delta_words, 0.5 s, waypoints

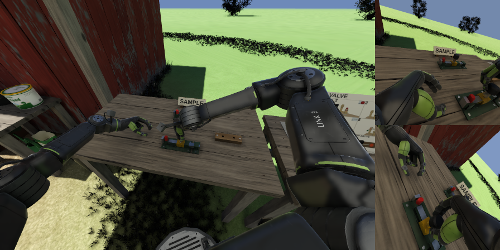R -36 458 411, 2 100 1, -37 0 93, 27, tips 15 26 124, 24 66 125, 7 68 125, -10 40 59, -21 40 54. L -215 480 467, 76 64 -15, -20 1 -98, 34, tips 15 -22 124, 24 -72 126, 6 -72 126, -10 -41 66, -21 -40 60. Base. Head -18 43. Camera 537, 0 68 73, 100 0 0

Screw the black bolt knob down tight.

R up 1 away 2 cw 67 tipright 1 close 15t502519495i498490497m499490496r499502497l500502498 L left 1t500500500i500500500m500500500r500500500l500500500 B500500500 E500500
